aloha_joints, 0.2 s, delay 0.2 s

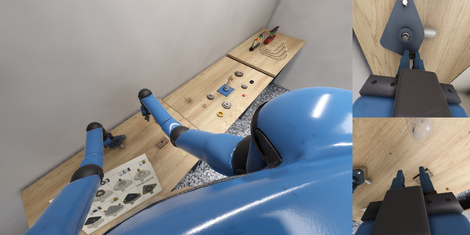R joints -9 35 60 0 -96 23, 634 -128 158, 0 0 -100, -25 -97 0, 37. L joints -3 37 39 0 -76 -79, 628 187 56, 0 0 -100, -99 -14 0, 12. Torso joints 845. Base. Head -28 55. Camera 95 -34 910, 51 -27 -82, -47 -88 0
[-0.051, 0.648, 0.680, 0.003, -1.326, -1.377, 0.13, -0.158, 0.619, 1.056, -0.002, -1.674, 0.408, 0.40, 0.845, 0.000, 0.000, 0.000, -0.488, 0.959]

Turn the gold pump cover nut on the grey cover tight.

[-0.050, 0.649, 0.677, 0.003, -1.327, -2.311, 0.00, -0.159, 0.619, 1.057, -0.002, -1.675, 0.409, 0.40, 0.845, 0.000, 0.000, 0.000, -0.486, 0.959]
